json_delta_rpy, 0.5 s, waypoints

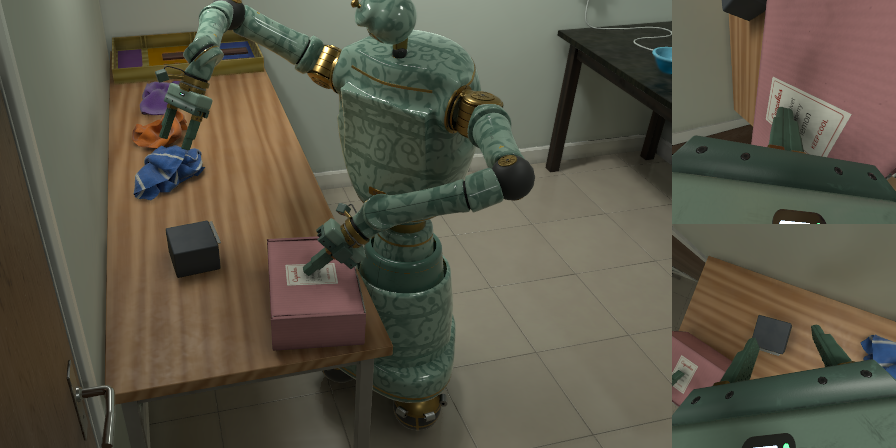R 611 -271 307, 51 -2 -86, -3 -100 1, 74. L 585 129 104, 54 -51 -67, -47 47 -74, 0. Base. Camera 1533 984 1083, -64 -53 -56, -64 77 1

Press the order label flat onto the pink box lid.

{"right": {"position": {"x": -0.3, "y": 0.9, "z": -0.7}}, "left": {"position": {"x": -27.4, "y": 25.8, "z": -1.6}, "rotation": {"roll": 0.0, "pitch": 0.6, "yaw": 0.7}}, "base": {"forward": 0.0, "left": -0.2, "turn_left": 0.0}}
